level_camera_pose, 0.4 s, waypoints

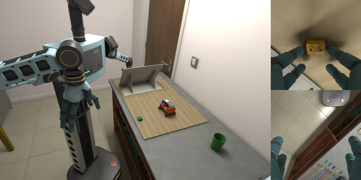R -173 367 407, 0 100 0, 46 0 89, 112, tips 19 -66 131, 19 66 131, -19 66 131, -19 -66 131. L -16 798 1486, 14 99 -3, 23 0 97, 39, tips 19 28 130, 19 -27 130, -19 -27 130, -19 27 130. Base. Camera 1702, 2 53 85, 100 -4 0
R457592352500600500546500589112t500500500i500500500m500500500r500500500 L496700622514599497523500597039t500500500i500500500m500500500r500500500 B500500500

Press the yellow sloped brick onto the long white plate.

L496701621514599497523500597040t500500501i500499501m500499501r500501501
